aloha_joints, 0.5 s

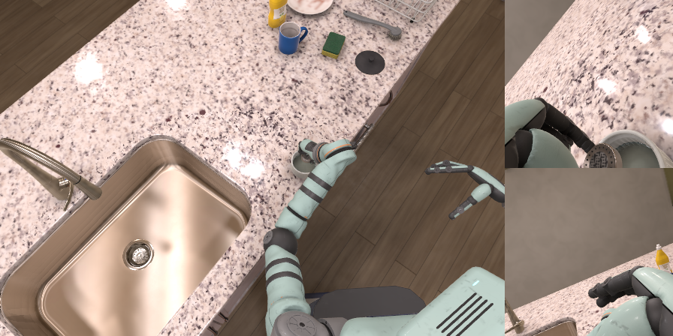R joints 53 73 -5 139 -97 57 -101, 305 -79 454, -20 90 -38, 97 25 8, 81, tips 13 -10 103, 18 89 104, 3 90 105. L joints 51 9 -26 78 44 -133 119, 573 116 83, 0 0 -100, -75 -66 0, 19, tips 12 -17 104, 12 -60 105, 5 -38 53. Torso joints 340. Camera 61 325 1190, 40 -3 -92, -6 -100 0
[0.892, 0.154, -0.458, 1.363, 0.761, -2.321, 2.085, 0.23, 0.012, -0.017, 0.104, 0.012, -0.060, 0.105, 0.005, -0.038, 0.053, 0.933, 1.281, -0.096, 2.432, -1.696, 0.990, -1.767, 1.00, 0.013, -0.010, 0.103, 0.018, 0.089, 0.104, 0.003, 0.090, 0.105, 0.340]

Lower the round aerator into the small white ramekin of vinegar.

[0.881, 0.169, -0.489, 1.336, 0.737, -2.251, 2.071, 0.04, 0.014, -0.037, 0.099, 0.015, -0.040, 0.099, 0.005, -0.037, 0.054, 0.933, 1.281, -0.096, 2.432, -1.696, 0.990, -1.767, 1.00, 0.013, -0.010, 0.103, 0.018, 0.089, 0.104, 0.003, 0.090, 0.105, 0.340]
